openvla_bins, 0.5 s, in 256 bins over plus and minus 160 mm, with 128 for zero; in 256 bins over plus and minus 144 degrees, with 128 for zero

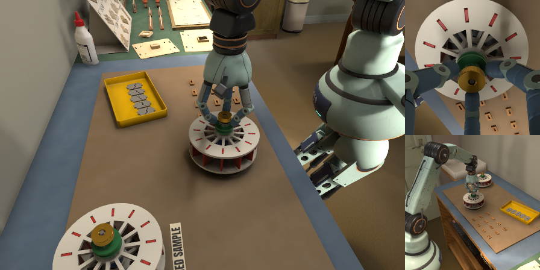R 48 -43 580, 0 75 66, -75 -44 50, 35, tips 0 -25 147, 22 13 147, -22 12 147. Base. Camera 487, 0 -75 -66

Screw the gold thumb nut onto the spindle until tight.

128 127 128 128 85 90 62 128 128 128 128 128 128 128 128 128 128 128 128
